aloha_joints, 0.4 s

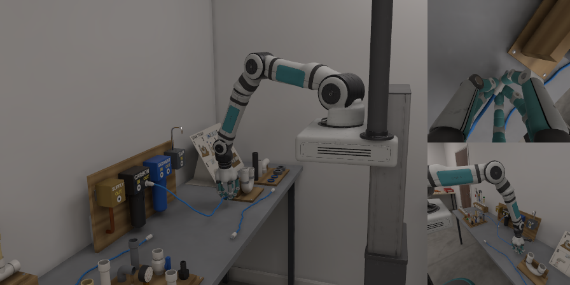R joints 24 70 82 157 -25 15, 578 -280 48, -1 -18 -98, -95 32 -5, 12, tips 0 -14 146, 21 -8 145, 7 11 147, -8 13 146, -14 -6 146. Torso joints 937. Base. Camera -102 1436 711, 39 -90 -22, -92 -39 -4
[0.425, 1.226, 1.433, 2.734, -0.440, 0.268, 0.08, 0.000, -0.014, 0.146, 0.021, -0.008, 0.145, 0.007, 0.011, 0.147, -0.008, 0.013, 0.146, -0.014, -0.006, 0.146, 0.937, 0.000, 0.000, 0.000]

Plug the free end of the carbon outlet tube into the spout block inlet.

[0.425, 1.182, 1.463, 2.752, -0.456, 0.251, 0.00, 0.000, -0.005, 0.141, 0.012, -0.004, 0.141, -0.001, -0.001, 0.138, -0.002, 0.002, 0.139, -0.002, -0.001, 0.140, 0.937, 0.000, 0.000, 0.000]
